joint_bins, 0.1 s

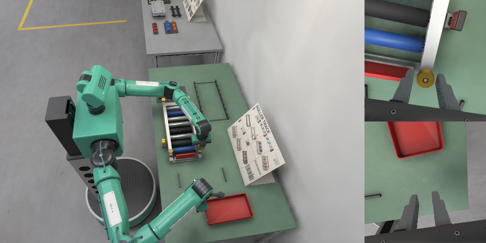R joints 91 80 -80 110 -87 99 -149, 489 -479 190, 0 0 -100, -2 -100 0, 22. L joints 80 1 -79 77 77 -98 163, 588 -113 105, 0 0 -100, 100 -1 0, 36. Torso joints 615. Base. Camera 312 -827 1350, 13 59 -80, 98 -18 3

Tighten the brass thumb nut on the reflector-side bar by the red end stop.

128 128 128 128 128 128 128 52 128 128 128 128 128 128 128 0 128 128 128 128
